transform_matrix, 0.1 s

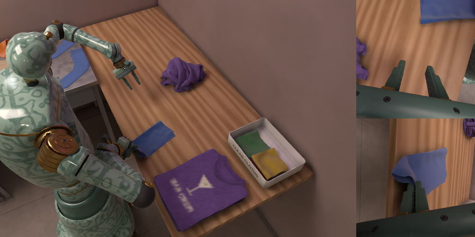R 323 -65 853, 64 34 -69, 64 27 72, 3. L 459 234 952, 26 -45 -85, -97 -12 -23, 40. Base. Camera 191 -871 1984, 27 58 -77, 89 -45 -3
right matrix: -0.432 0.635 0.641 0.323 0.901 0.272 0.337 -0.065 0.040 0.723 -0.690 0.853; gripper: 0.003
left matrix: 0.000 -0.967 0.256 0.459 -0.883 -0.121 -0.454 0.234 0.470 -0.226 -0.853 0.952; gripper: 0.040
base: 0.000 0.000 0.000

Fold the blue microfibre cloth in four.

right matrix: -0.426 0.716 0.554 0.335 0.903 0.295 0.312 -0.061 0.060 0.633 -0.772 0.867; gripper: 0.000
left matrix: 0.001 -0.967 0.256 0.459 -0.883 -0.121 -0.454 0.235 0.470 -0.226 -0.853 0.952
